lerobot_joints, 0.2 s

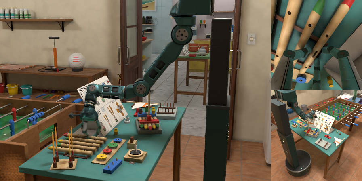R joints -10 30 62 40 -85 99, 537 151 29, 0 0 -100, -1 -100 0, 35, tips 0 -26 152, 22 13 152, -22 13 152. Torso joints 749. Base. Camera -168 1637 668, 28 -93 -23, -96 -29 -1
{"j1.pos": -9.9, "j2.pos": 30.0, "j3.pos": 62.1, "j4.pos": 39.6, "j5.pos": -84.9, "j6.pos": 99.4, "grip.pos": 24, "thumb_x.pos": 0.0, "thumb_y.pos": -26.3, "thumb_z.pos": 152.2, "index_x.pos": 22.4, "index_y.pos": 12.9, "index_z.pos": 152.1, "middle_x.pos": -22.4, "middle_y.pos": 12.9, "middle_z.pos": 152.1, "t1.pos": 749.1, "forward.pos": 0.0, "left.pos": 0.0, "turn_left.pos": 0.0}

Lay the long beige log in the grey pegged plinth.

{"j1.pos": -9.9, "j2.pos": 30.0, "j3.pos": 62.1, "j4.pos": 39.6, "j5.pos": -84.9, "j6.pos": 99.4, "grip.pos": 19, "thumb_x.pos": 0.0, "thumb_y.pos": -22.4, "thumb_z.pos": 152.2, "index_x.pos": 18.5, "index_y.pos": 11.0, "index_z.pos": 152.1, "middle_x.pos": -18.5, "middle_y.pos": 11.0, "middle_z.pos": 152.1, "t1.pos": 749.1, "forward.pos": 0.0, "left.pos": 0.0, "turn_left.pos": 0.0}
